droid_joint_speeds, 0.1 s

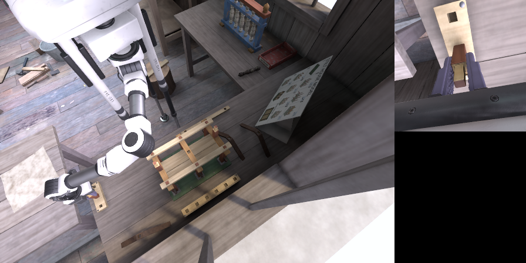R joints 24 90 103 90 90 77 76, 446 -512 70, 1 0 -100, 17 99 0, 19. Torso joints 661. Base. Camera 895 -154 956, -36 25 -90, 66 75 -6

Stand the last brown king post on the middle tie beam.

[-0.04, 0.17, -0.15, 0.09, -0.15, 0.14, -0.01, 1.00, 0.001, 0.000, 0.000, 0.00]
